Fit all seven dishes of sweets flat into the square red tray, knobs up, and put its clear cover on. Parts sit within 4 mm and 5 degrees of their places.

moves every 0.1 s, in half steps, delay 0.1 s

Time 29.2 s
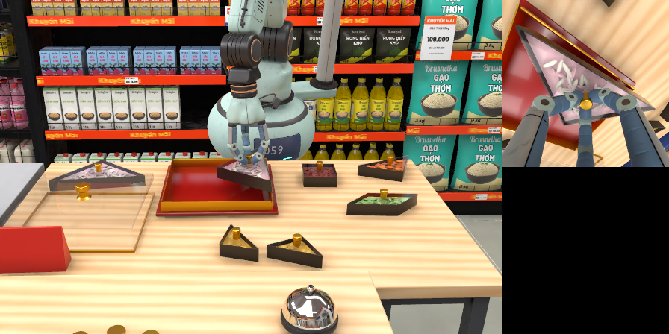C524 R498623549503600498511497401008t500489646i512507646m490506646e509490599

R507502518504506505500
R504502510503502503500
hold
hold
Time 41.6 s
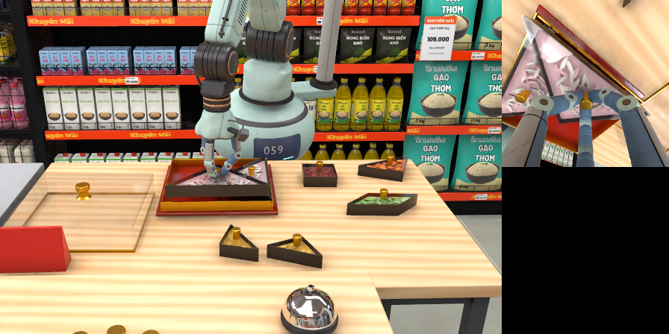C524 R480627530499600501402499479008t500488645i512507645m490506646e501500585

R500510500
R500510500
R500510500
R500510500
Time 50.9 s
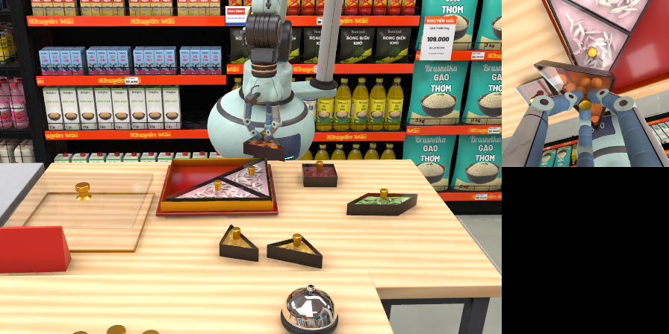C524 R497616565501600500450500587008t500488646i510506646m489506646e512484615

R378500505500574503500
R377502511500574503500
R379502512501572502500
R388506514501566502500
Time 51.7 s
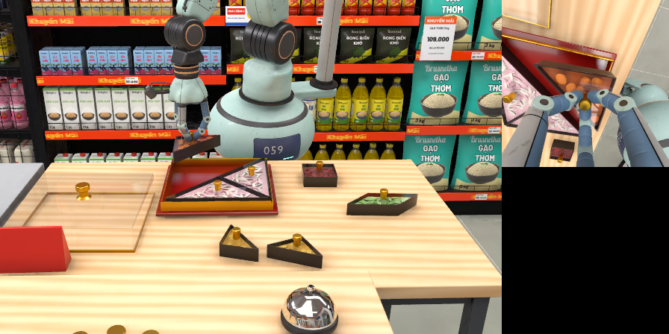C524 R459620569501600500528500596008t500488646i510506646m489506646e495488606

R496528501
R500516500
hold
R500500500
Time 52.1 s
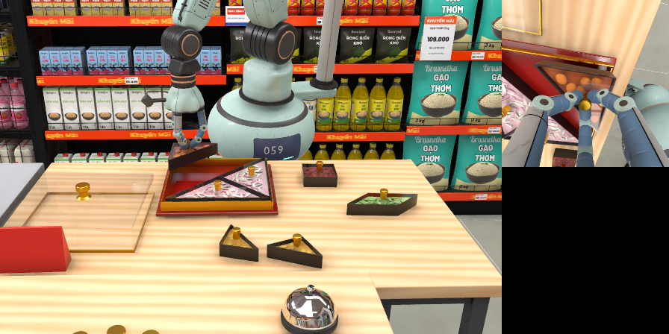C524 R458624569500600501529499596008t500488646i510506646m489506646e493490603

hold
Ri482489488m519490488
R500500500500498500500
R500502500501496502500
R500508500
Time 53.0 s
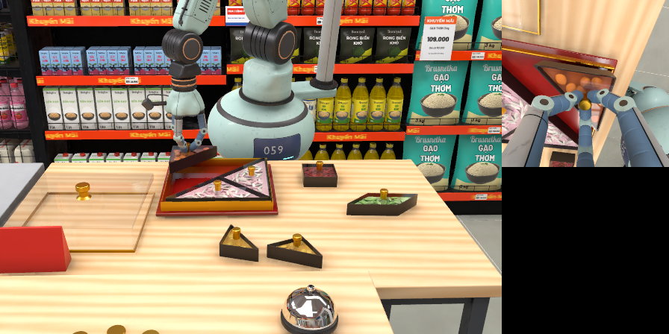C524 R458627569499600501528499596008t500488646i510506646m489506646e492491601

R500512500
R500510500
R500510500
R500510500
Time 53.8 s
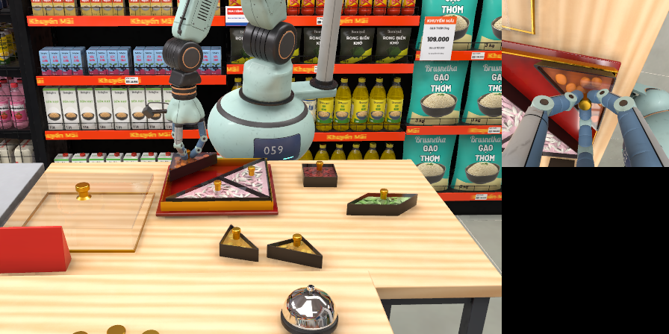C524 R458632569499600501528499596008t500488646i510506646m489506646e490494598

R500512500
R500512500
R500510500
hold
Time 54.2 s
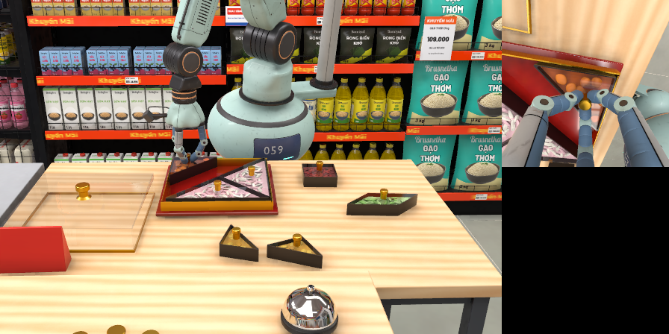C524 R458634569499600501528499596008t500488646i510506646m489506646e488495596

R500500500
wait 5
R500498500t500511495i486493492m514492492
R500496500t500504499i495497498m505497498
Rt500499500i501500500m499500500
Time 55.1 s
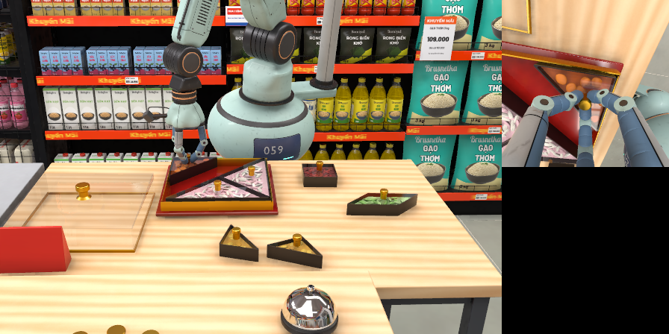C524 R458634569499600501528499596009t500488646i510506647m488507646e488495596

R500496500t500497500i503501500m498502500
R500496500t500495499i504502499m496502499
R500494500t500483499i516509499m485509499
R500490500t500483500i518510499m483510499
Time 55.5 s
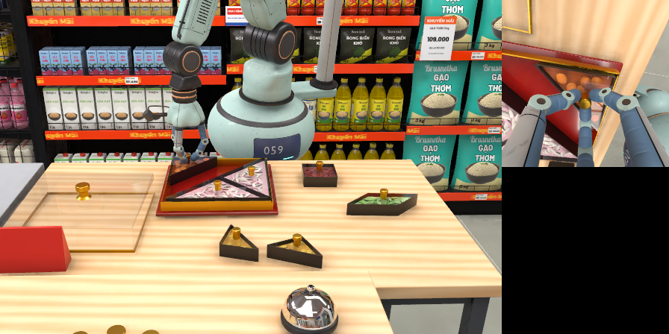C524 R458633569499600501528499596023t500480646i516509646m483510646e489494597

R500484500t500490500i512507500m489506500
R500468500i504502500m497502500
R503456500i499500501m501499501
R510458496500492500500
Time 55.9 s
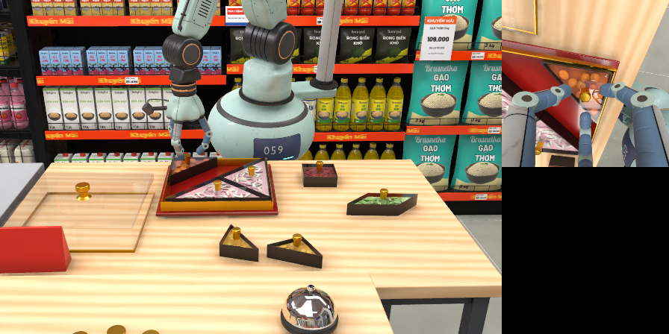C524 R458625569499600501527499596046t500470646i527516647m473516646e492491601

R523468490502480499500
R545478482502462499500
R565486478500446500500m501500500
R581490472499432498500
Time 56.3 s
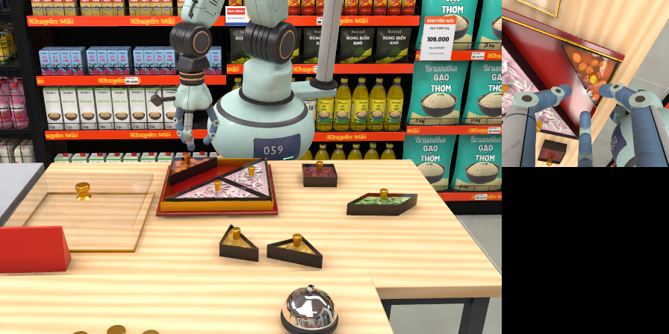C524 R467621566499600501501499600045t500470646i526515647m473515647e499488605

R593494467499422498500
R598498466500420500500
R598500466502418499500
R598500466500418497500
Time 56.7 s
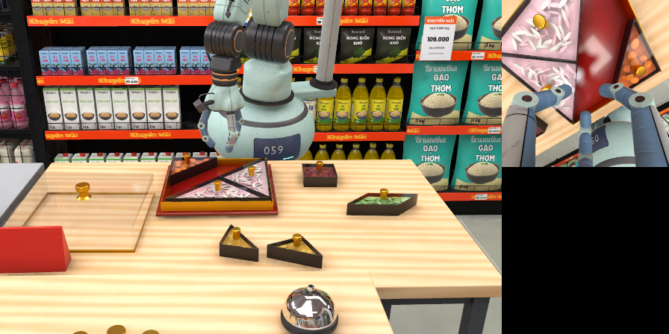C524 R488620559498600501444498583045t500470646i526515647m474515647e508487605

R598500466499418496500
R598502466500418497500
R598502466500420497500
R599500465500418497500
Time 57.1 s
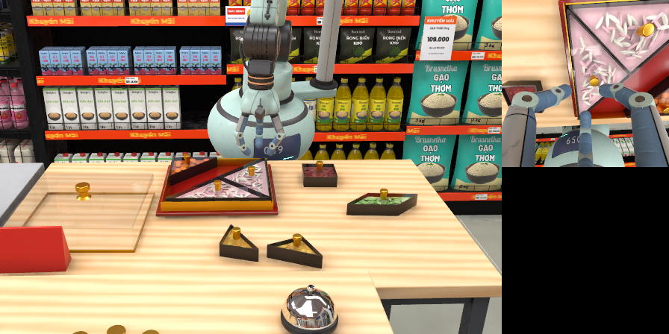C524 R512620550498600500404498528045t500470646i526515647m474515647e514488603

R599500465500418497500
R599502465500418497500
R599502465500418497500
R598502466500418497500
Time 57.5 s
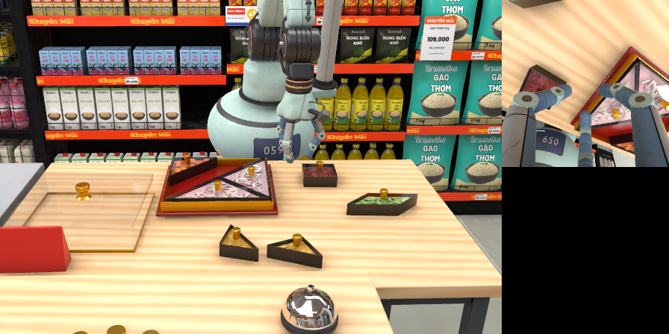C524 R531620544499600500403499475045t500470646i526515647m474515647e521491599

R598500463500418497500
R598500466500420497500
R598502466499420498500
R598504466499418498500
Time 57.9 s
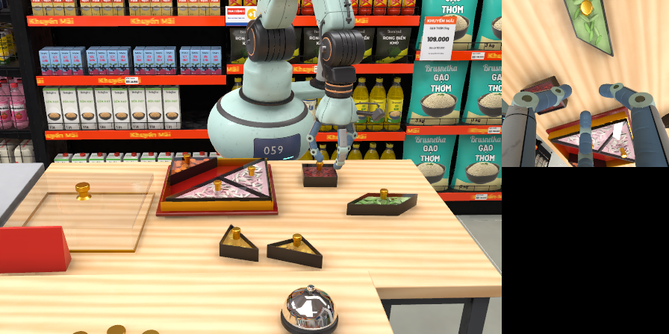C524 R555620536499600500442499418045t500470646i526515647m474515647e529496593

R598506466500420497500
R587510470500428497500
R574516473499438498500
R552524481500456500500
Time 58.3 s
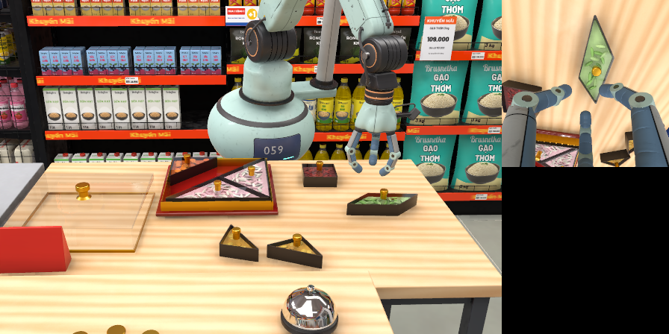C524 R571622530500600500485500401045t500470646i526515647m474515647e539503587

R531530489500474500500
R515528495499488498500
R503522497499496498500
R497512500
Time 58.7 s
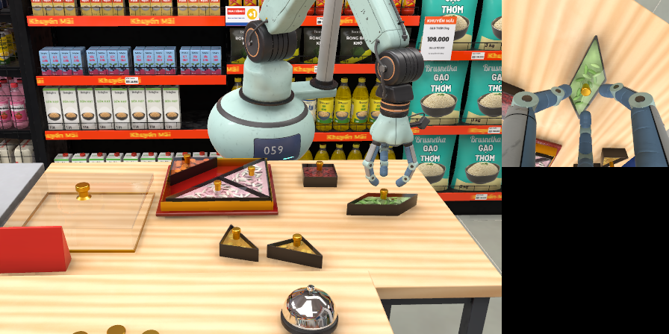C524 R576628528500600500498500400045t500470646i526515647m474515647e542507583

R498506501
hold
R500500500
R499500498t500504501i495497500m504497500
R499510498
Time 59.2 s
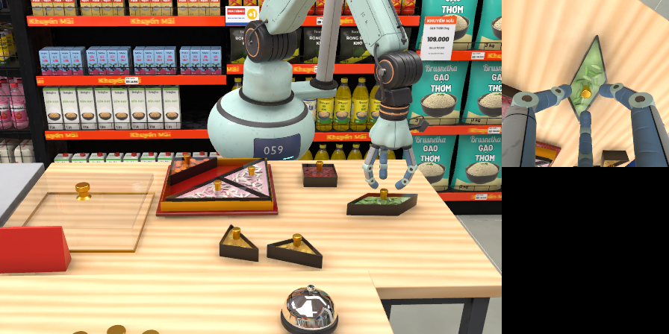C524 R575629528500600500498500400044t500470646i526515647m474515647e542508583

R500522497t500505500i495497499m504497500
R500530497t500506500i495497500m505497500
R500530500t500506500i495497500m505498500
R500522500t500505500i496497500m505497500
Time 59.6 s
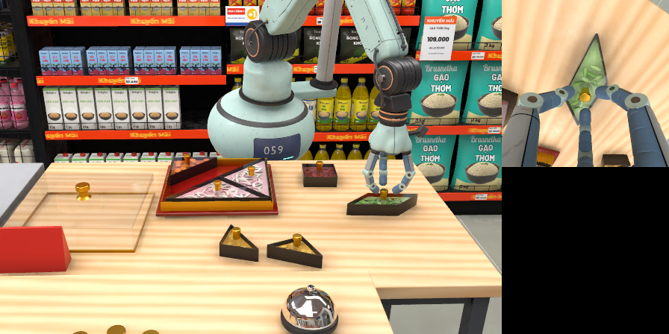C524 R575634528500600500498500400031t500477647i520512647m479512647e544511581

R500512500t500506500i495497500m505497500
Rt500506500i495497500m505497500
Rt500506500i495497500m505497500
R500500500t500506500i495497500m505497500
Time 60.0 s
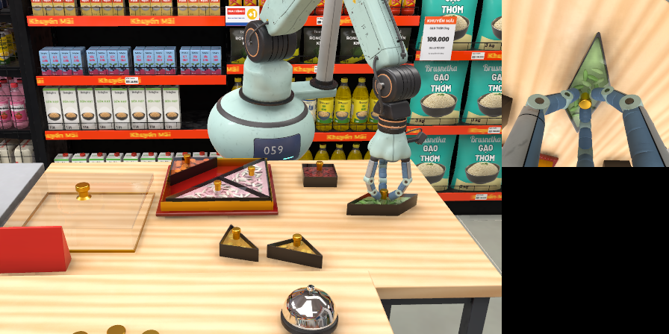C524 R575636528500600500498500400017t500484647i515508647m485508647e544511580

Rt500506500i495497500m505497500
Rt500502499i497499499m503499499
Rt500506496i491495494m509495494
Rt500512493i484491489m516490489
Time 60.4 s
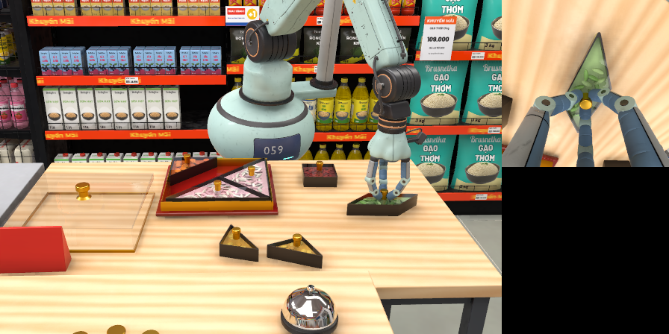C524 R575636528500600500498500400012t500487647i512507648m487508648e544511580

Rt500515492i481489487m520488487
Rm518489488
hold
R500498500
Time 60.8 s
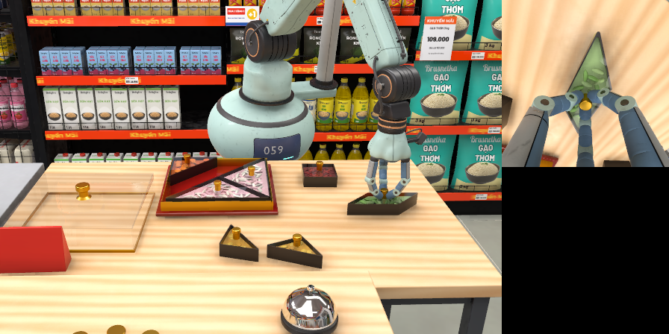C524 R575636528500600500498500400008t500489646i511506646m489506646e544511580

R500488500
R500474500
R500452500
R498434501
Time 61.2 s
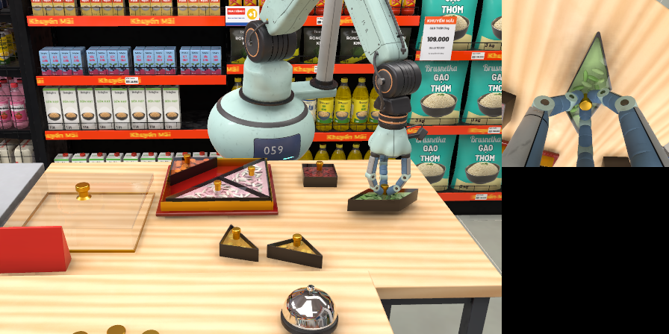C524 R575629528500600500498500400008t500489646i511506646m489506646e543509582

R490434506
R476444512
R453460522
R429472534502498499500
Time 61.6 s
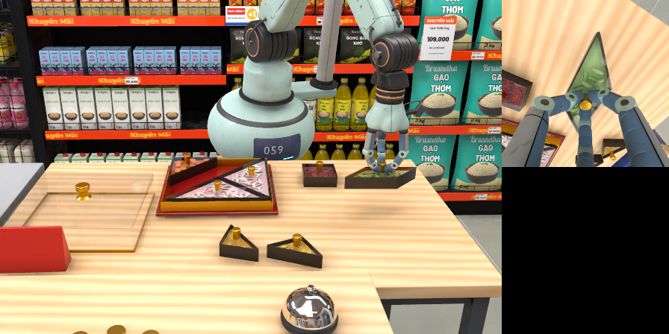C524 R570618531500600500498500400008t500489646i511506646m489506646e537500589

R412482545
R401490551501498502500
R397496552
R397498552
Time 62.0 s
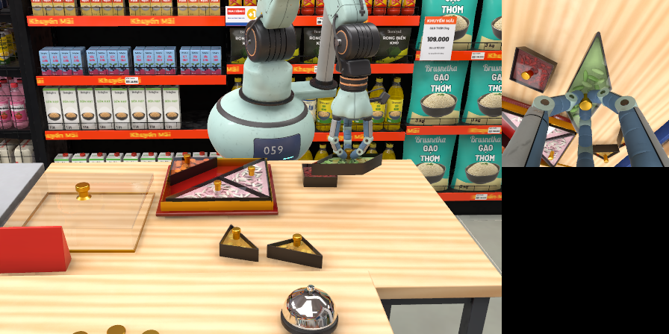C524 R546616542501600500499500400008t500489646i511506646m489506646e527492598

R397500552500498500500
R395500553
R397498552
R398498551500498503500
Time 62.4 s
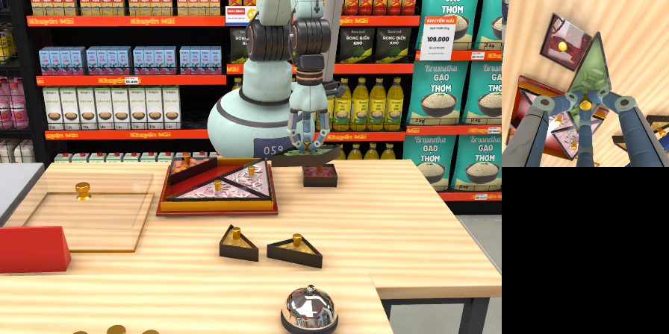C524 R527616552501600500500500400008t500489646i511506646m489506646e518487607

R397500552
R397500552
R397500552503498503500
R398500551
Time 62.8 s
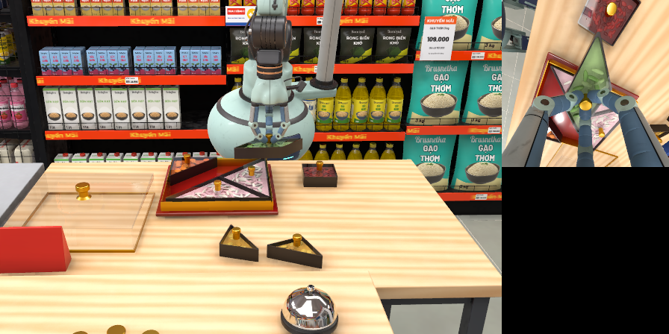C524 R502616565501600500502500400008t500489646i511506646m489506646e513484615

R407504546
R421508540i482491489
R443518528
R465526517
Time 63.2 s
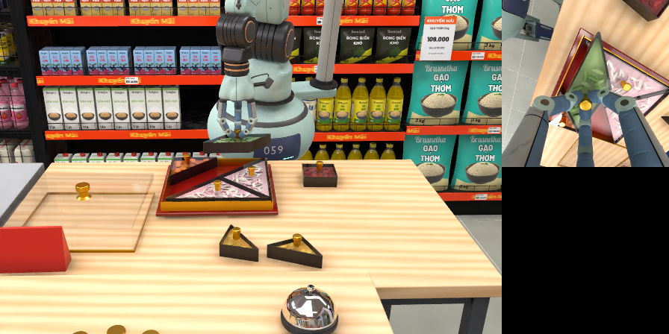C524 R488618573501600500502500400008t500489646i510506646m489506646e509484615

R484530506
R494528500
R500516500
R500504500
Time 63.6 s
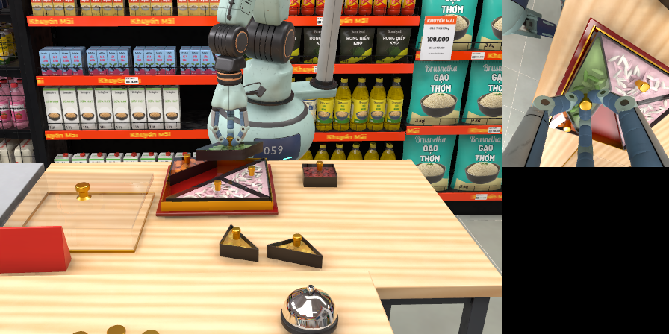C524 R485624573500600500502500400008t500489646i510506646m489506646e507485610

hold
R500500500
R500500500500498500500
R501502502
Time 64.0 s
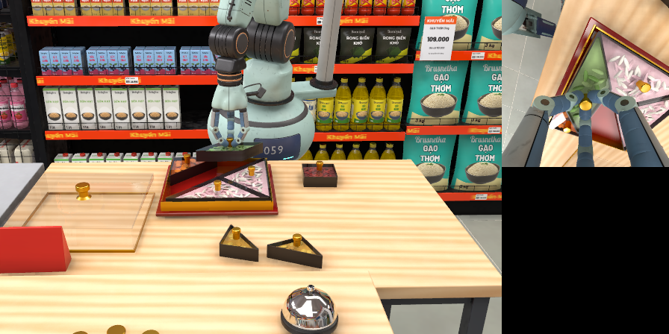C524 R485624573500600500503500400008t500489646i510506646m489506646e506485610

R503504500498498501500
R503506500
R501510502
R498510501
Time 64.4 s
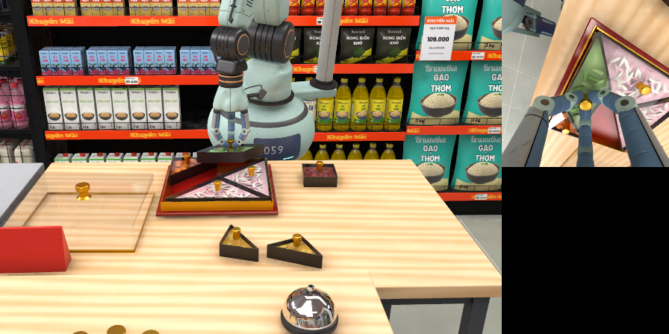C524 R486626573499600500503500400008t500489646i510506646m489506646e506486608

R499510498
R500510500
R500510500
R500510500
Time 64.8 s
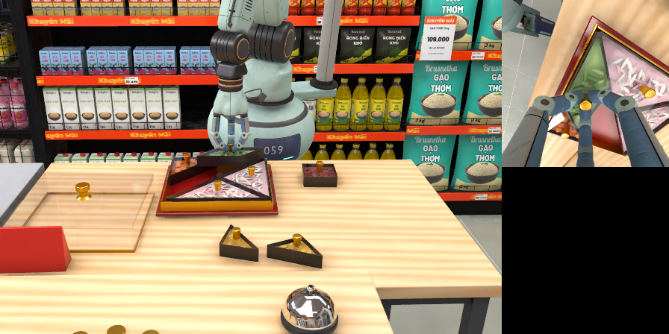C524 R486628573500600500503500400008t500489646i510506646m489506646e505487606

R500510500
R500510500
R500512500
R500512500
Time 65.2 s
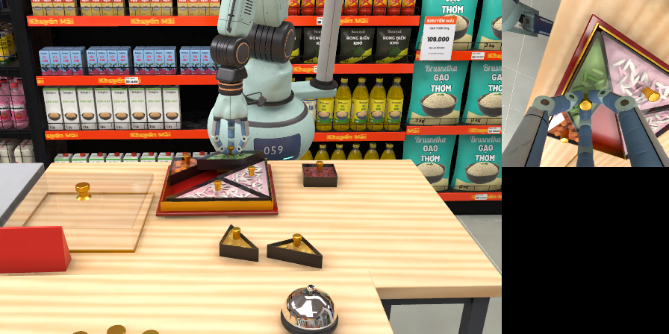C524 R486630573500600500503500400008t500489646i510506646m489506646e504488603

R500510500
R500510500
R500510500
R500510500
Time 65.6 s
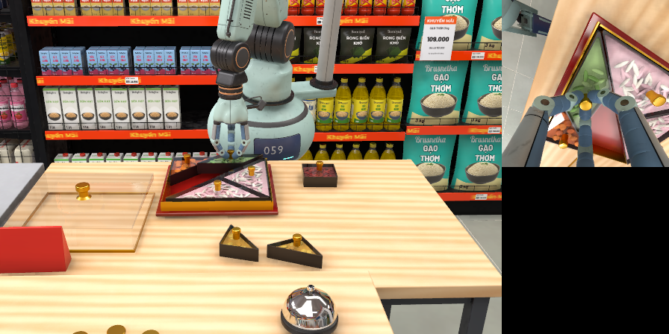C524 R486633573500600500503500400008t500489646i510506646m489506646e503490600

R500510500
R500508500
R500500500
hold
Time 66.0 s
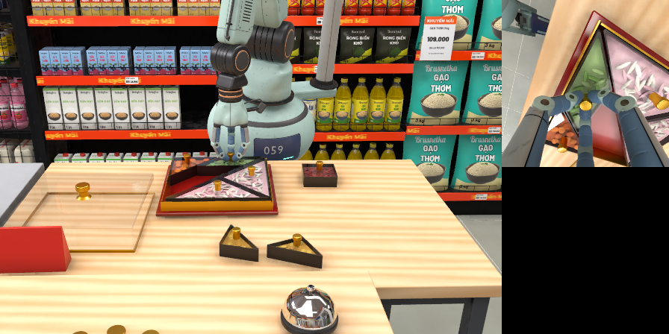C524 R486634573500600500503500400008t500489646i510506646m489506646e503490599

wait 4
Rt500512493i483492490m518490489
R500498500t500506497i492496496m509495496
R500496500t500499500i501500500m499500500
R500496500t500498500i502501500m498501500
R500496500t500496500i503502500m496502500
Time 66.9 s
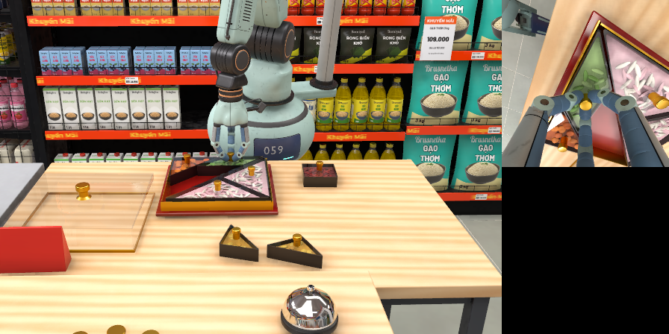C524 R486634573500600500503500400011t500487646i512507647m488507647e503490600

R500496500t500488500i510506500m490506500
R500496500t500481499i516509499m484509499
R500490500t500485500i513507500m488507500
R500484500t500494500i506504500m494503500
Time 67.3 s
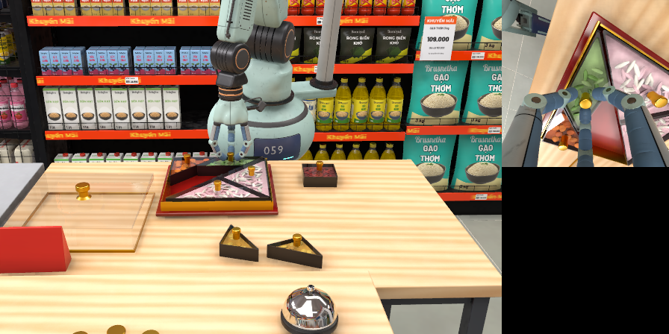C524 R486633573500600500503500400038t500472646i523513646m476514646e503489601

R500470500m500500501
R502454499m501500500
R505446488m501500500
R511448472500502500500
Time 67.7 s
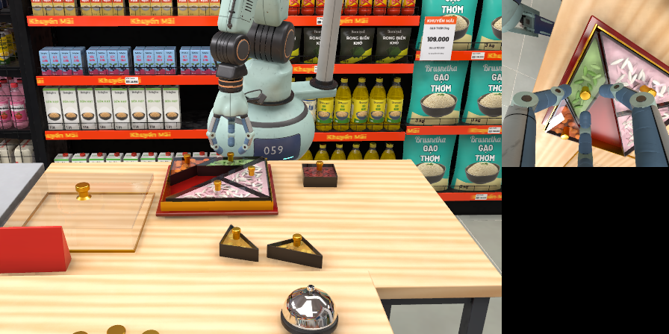C524 R486625573499600499503499400045t500469646i526515646m474515647e507485610

R519458449
R528470426502502499500
R535484403502502499500
R541494391499504498500
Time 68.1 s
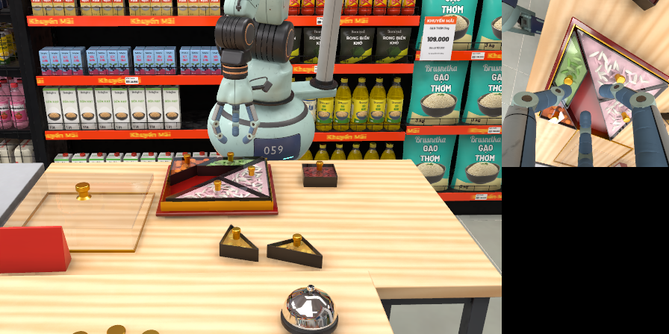C524 R492616557499600500502500400045t500469646i526515646m474515647e509486609

R544498388499504498500
R544500388
R544502388499502498500
R544502388499504498500
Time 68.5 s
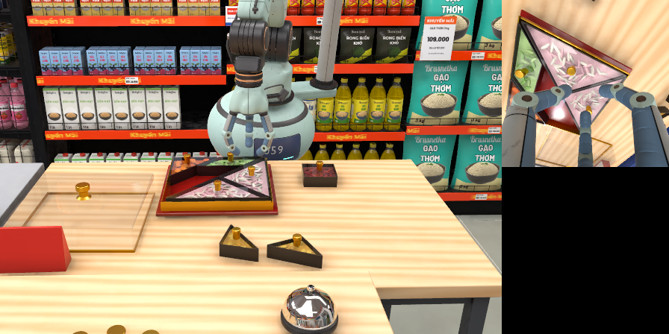C524 R501616533499600501499501400045t500469646i526515646m474515647e511493594

R542502390
R542500390499504498500
R542500390
R542502387497502500500
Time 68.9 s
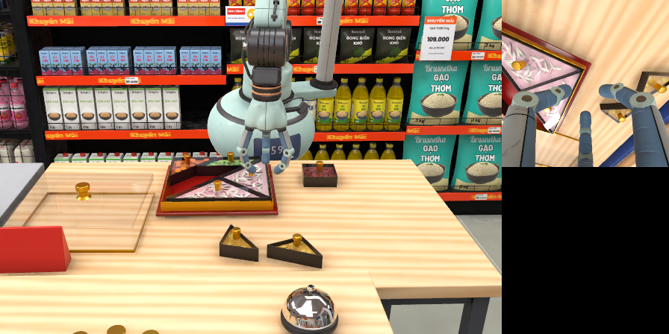C524 R510615512500600501497501400045t500469646i526515646m474515647e513503580

R542506387497504500500
R544508388
R537516399499502498500
R532526414499502498500
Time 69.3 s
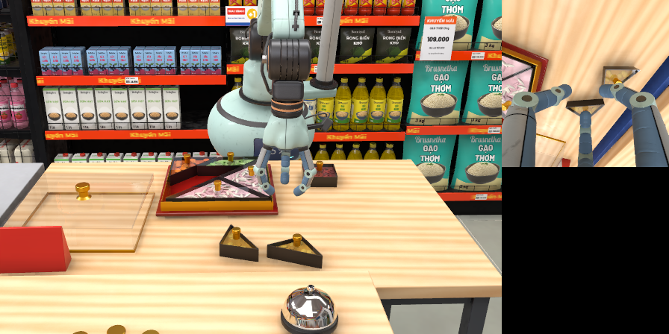C524 R520617486500600501494501400045t500469646i526515646m474515647e517520565

R522540439
R513546463
R507544483
R502536496
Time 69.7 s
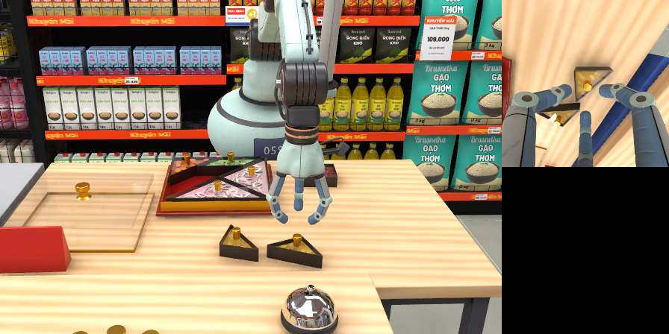C524 R523625477500600501493501400045t500469646i526515646m474515647e518533557

R500520500
hold
hold
R500500500
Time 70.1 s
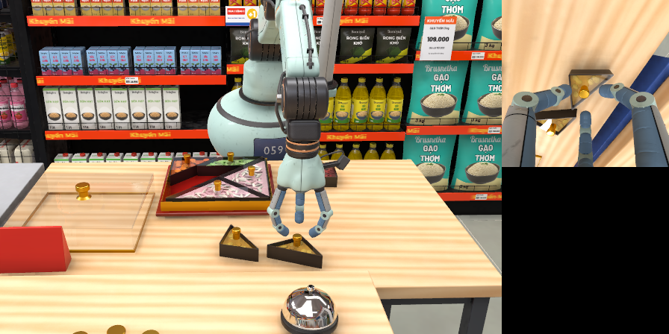C524 R523629477500600500494500400045t500469646i526515646m474515647e518534557

R500502500t500504500i497498500m504497500
R498512501
R497522503t500504500i497498500m504497500
R498528501t500504500i497498500m505497500
R497526500t500504500i497498500m505498500
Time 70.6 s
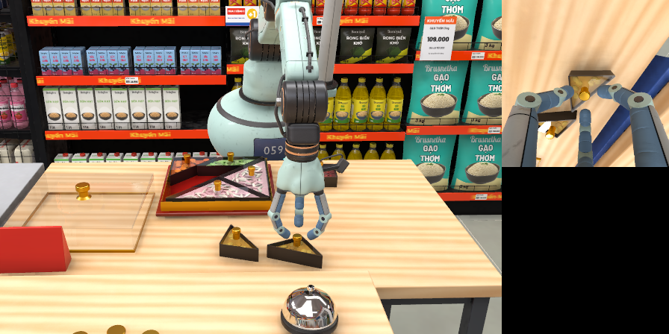C524 R523633477500600500494500400035t500474646i523513646m479512647e518536556

R500520500t500504501i497498501m505498500
R500514500t500504501i497498501m505497500
Rt500505500i496498500m504497500
Rt500506500i495497500m505497500
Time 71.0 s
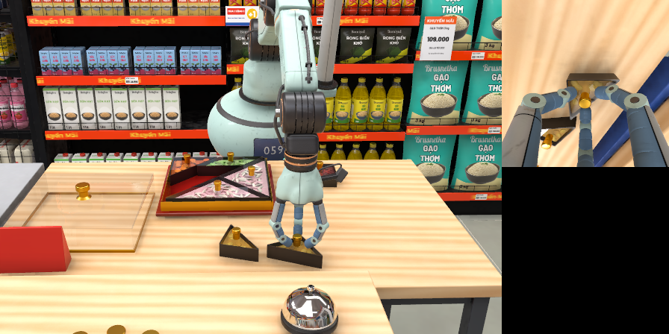C524 R523636477500600500494500400026t500479647i520511647m484510647e518538556

Rt500506500i495497500m505497500
Rt500505500i495497500m505497500
Rt500506500i495497500m505497500
Rt500501499i495497499m501499499
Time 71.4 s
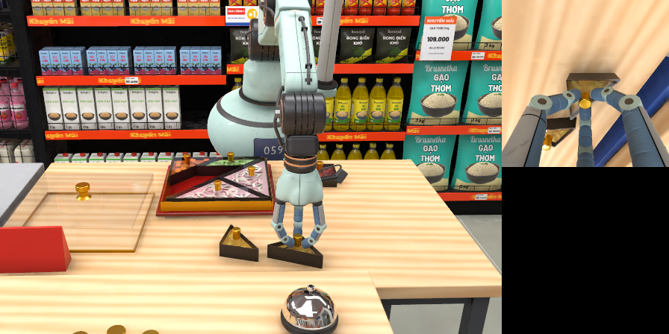C524 R523636477500600500494500400013t500486647i514508647m489507648e518538556

Rt500502499i498499499m503498499
Rt500507496i492495495m510494494
Rt500513494i486492491m517491490
Rt500514493i484491490m518490489
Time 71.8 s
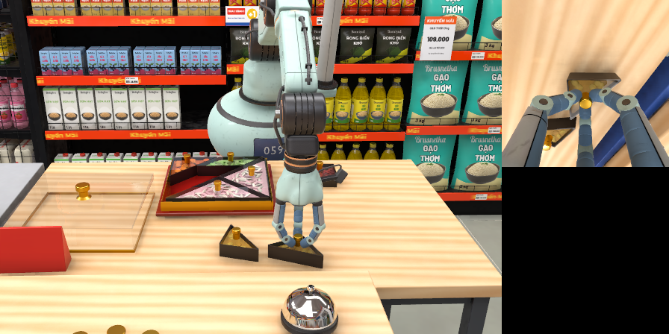C524 R523636477500600500494500400009t500487646i512507646m490506647e518538556

R500498500
R500488500m516490490
R500474500
R500452500
